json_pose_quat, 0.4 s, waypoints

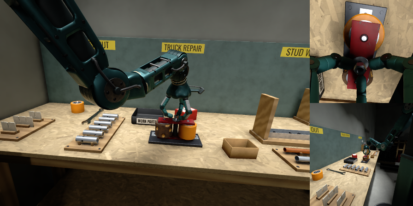R 496 286 103, 0 0 -100, -64 -76 0, 30, tips 0 -23 136, 20 11 136, -20 12 136. Base. Camera 262 -258 335, 24 93 -28, 97 -23 4
{"arm": {"position": [0.496, 0.286, 0.103], "rotation": [0.001, -0.939, 0.343, 0.001], "gripper": 0.030, "thumb": [0.000, -0.023, 0.136], "index": [0.020, 0.011, 0.136], "middle": [-0.020, 0.012, 0.136]}, "base": [0.000, 0.000, 0.000]}

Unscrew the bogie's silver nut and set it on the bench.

{"arm": {"position": [0.497, 0.287, 0.102], "gripper": 0.024, "thumb": [0.000, -0.019, 0.136], "index": [0.017, 0.010, 0.136], "middle": [-0.017, 0.010, 0.136]}}
